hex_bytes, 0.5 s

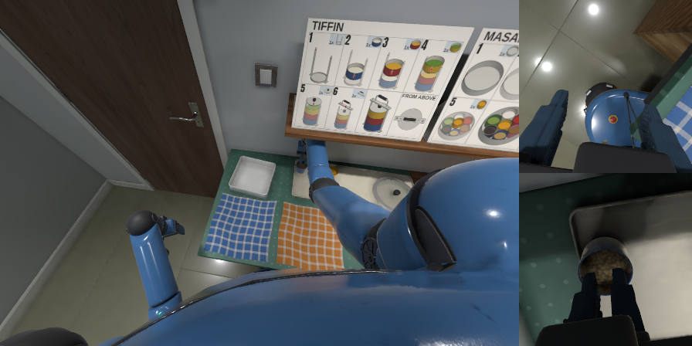R 229 770 593, 0 100 -1, 99 0 -16, 15. L -348 748 210, -4 99 14, 96 0 28, 70. Base. Camera 852, 0 83 56, 100 0 0

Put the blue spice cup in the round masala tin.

8667907FE800800800D7D800800800800800800416800800800
